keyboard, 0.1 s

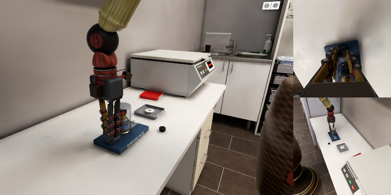R -111 301 515, 1 100 3, -77 -1 64, 23. Base. Camera 1112, 1 34 94, 100 -2 0

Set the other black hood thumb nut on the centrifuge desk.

> r5 s2 e1 x5
